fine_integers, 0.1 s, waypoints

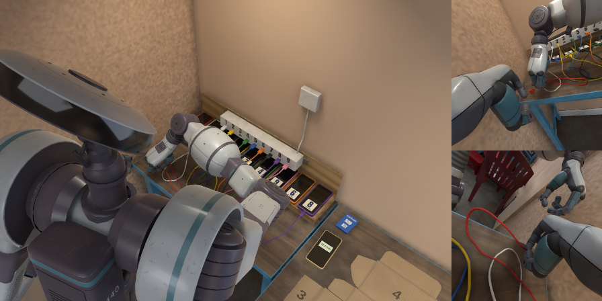R 527 284 36, 15 23 -96, -81 58 1, 0, tips 24 50 132, 28 63 134, 9 56 79. L 403 341 99, 32 -11 -94, -95 -7 -32, 4, tips 24 -40 133, 26 -76 135, 9 -54 93. Base. Camera -256 -379 1177, 62 29 -72, 41 -91 -1
52714,28360,3637,-13192,25771,1954,0,2408,5033,13172,2812,6325,13447,854,5563,7893,40282,34121,9919,-21470,20370,-4734,432,2377,-4034,13346,2645,-7573,13526,870,-5440,9276,0,0,0

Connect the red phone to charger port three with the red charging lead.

52415,27565,837,-13178,25763,1934,0,2788,7116,11989,3278,4327,11996,855,5517,7849,40299,34112,9960,-21497,20328,-4738,402,2385,-4041,13346,2592,-7605,13549,881,-5442,9195,29,20,0
